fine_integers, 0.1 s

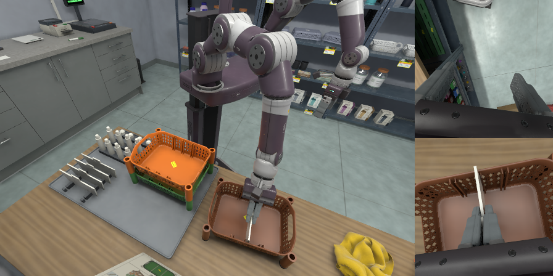R 486 -368 87, 26 -43 -86, -86 -51 0, 8. L 425 158 252, 0 0 -100, 0 100 0, 94. Base. Camera 567 -671 680, -52 51 -68, 67 74 5
48592,-36756,8726,24403,-13872,6641,758,42452,15825,25245,0,-31395,-26,9400,0,0,0

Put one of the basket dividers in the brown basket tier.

48517,-36770,8354,24481,-13801,6636,0,42457,15822,25246,-1,-31405,-17,9400,1,-6,4
